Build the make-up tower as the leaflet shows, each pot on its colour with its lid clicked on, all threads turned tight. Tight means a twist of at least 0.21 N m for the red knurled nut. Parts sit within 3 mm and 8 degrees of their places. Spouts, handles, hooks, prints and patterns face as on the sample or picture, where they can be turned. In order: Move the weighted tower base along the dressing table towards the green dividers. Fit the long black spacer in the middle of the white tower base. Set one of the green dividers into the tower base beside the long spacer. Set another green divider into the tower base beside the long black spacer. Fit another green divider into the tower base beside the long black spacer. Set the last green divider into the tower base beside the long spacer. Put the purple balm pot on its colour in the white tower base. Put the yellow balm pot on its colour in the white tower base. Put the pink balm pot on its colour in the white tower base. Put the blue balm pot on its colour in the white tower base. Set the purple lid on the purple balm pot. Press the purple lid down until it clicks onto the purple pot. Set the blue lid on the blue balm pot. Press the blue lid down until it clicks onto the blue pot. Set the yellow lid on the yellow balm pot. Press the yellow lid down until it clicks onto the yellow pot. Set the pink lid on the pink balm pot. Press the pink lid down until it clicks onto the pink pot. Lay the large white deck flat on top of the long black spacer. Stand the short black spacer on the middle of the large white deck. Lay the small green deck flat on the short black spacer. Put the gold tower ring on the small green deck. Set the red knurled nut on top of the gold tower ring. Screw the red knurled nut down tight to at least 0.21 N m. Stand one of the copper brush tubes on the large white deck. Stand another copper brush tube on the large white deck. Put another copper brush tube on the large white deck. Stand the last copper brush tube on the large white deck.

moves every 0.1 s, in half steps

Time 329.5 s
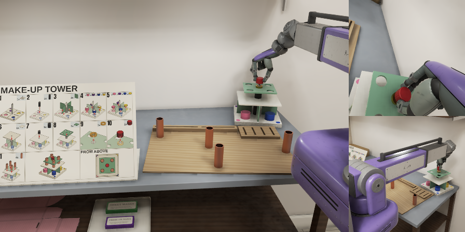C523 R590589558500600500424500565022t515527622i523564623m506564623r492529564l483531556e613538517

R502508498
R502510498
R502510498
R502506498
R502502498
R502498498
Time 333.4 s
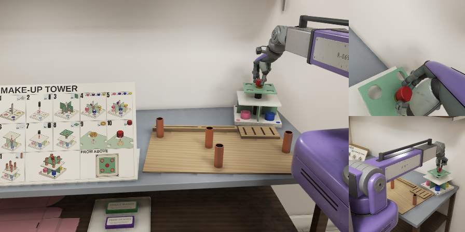C523 R590592557501600499476501597031t515524622i524571623m506570623r492530572l482531564e604540508

R502496500500382502500r500501503l500500502
R502496502501382504500t500502500i500496500m500499500r500501505l500501507
R502496500501382504500t500506500i500493500m500496500
R502496500501388504500i500492500
R504496499500428502500t499500500i500492499m500496500
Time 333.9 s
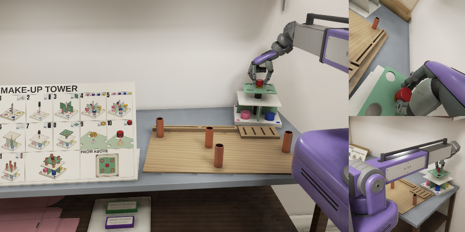C523 R589592557501600500405501531026t516526623i524566623m506568623r492531578l482532570e617540529

R502496502500468502500i500494499m500496500
Rt498503499i500498500m501500500
Rt500510497i499497499m500499499r500499498l500500499
Rt502516496i499495499m500497499r500499496l501500497
R502498500500504500500i498493499m500495498l502499496
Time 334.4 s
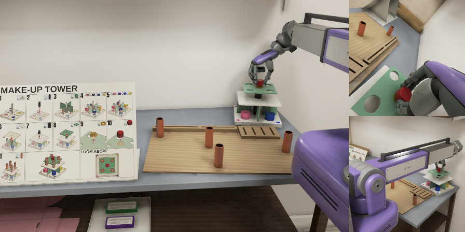C523 R590592557500600500400500508024t516527622i524564623m506567623r492531578l482532570e617541534

R500496500500510500500t501512497m500496499r500499496l502499496
R500496500500534500500i498492498m500495498r500499496l502499496
R500496500500574500500t502513496i499491498r500499496l501499496
R502496500502604500500t502515495m500495498r500499496l501499496
R502496500502614500500t501514496r500499496l501499496
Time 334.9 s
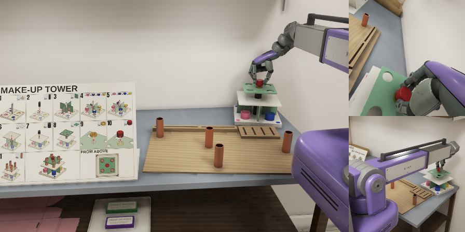C523 R590592558500600499414501551023t516527622i525564623m506566622r492530572l484530563e615540522

R502496500502616500500t501515495i498491498r500499496
R502496500502618500500m499494498r500499496l500500498
R502496500502616498500t502515495r500499496
R502496500502618498500i498490498r500499496l500501499
R502496500502618500500r500500496
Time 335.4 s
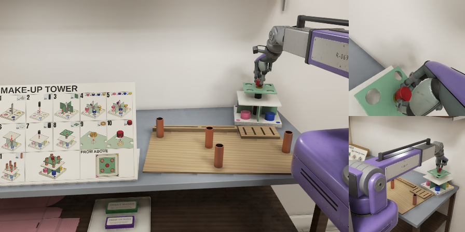C523 R590592558500600499498501600022t517528622i525564623m506565622r492528567l483530559e597540506

R504496499502618500500
R504496497500616498500m500495498l500501499
R504496497500618498500
R504496497500618498500
R504496497498618498500r499501497
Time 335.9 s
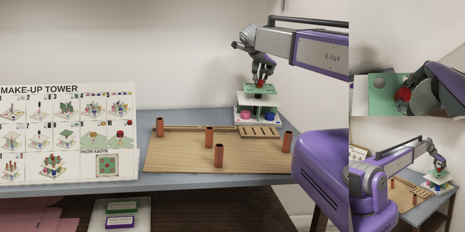C523 R590592558499600501585500553022t516527622i524563623m506565622r492528565l483531557e576540515

R503496496496618501500
R503496496496618501500
R501496496496590499500t501508498i499496499m500498499r500500499
R501496496496538499500t499500500i500499500m500501500r500500501
R501496496498478500500t500499500i500501500
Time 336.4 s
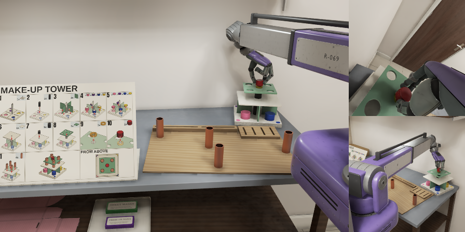C523 R590592558500600501597500477023t516527622i525564623m506566622r492529564l483531556e569540536

R502496498498426500500
R502496498498412500500t500499500i500501500m500501500
R502498498498428500500i500501500m500501500
R502500498500450500500t500497500i500503500m500503500
R502500498500460500500i500503500m500502500
